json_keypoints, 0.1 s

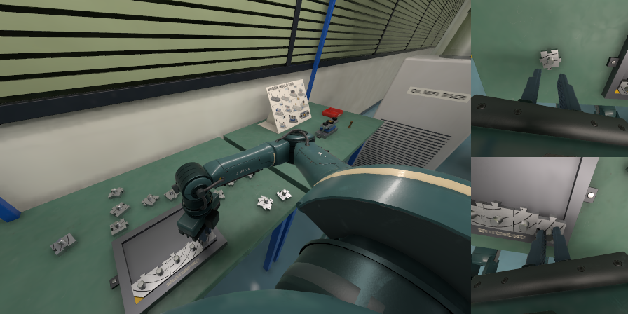R 328 -139 57, 0 0 -100, 41 -91 0, 13. L 395 253 110, 0 -1 -100, -17 -99 1, 28. Base. Camera 96 -56 496, 62 -52 -59, -64 -77 0
{"right": {"points": [328.4, -138.8, 177.4, 321.6, -123.5, 57.4, 335.2, -153.9, 57.4]}, "left": {"points": [395.2, 253.5, 229.7, 390.8, 229.0, 109.8, 398.8, 276.7, 109.6]}, "base": [0.0, 0.0, 0.000]}

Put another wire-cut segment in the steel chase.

{"right": {"points": [328.4, -138.6, 174.4, 324.2, -129.4, 54.4, 332.5, -148.0, 54.4]}, "left": {"points": [395.1, 253.5, 229.7, 390.7, 228.9, 109.9, 398.8, 276.9, 109.6]}, "base": [-0.2, 0.2, 0.000]}
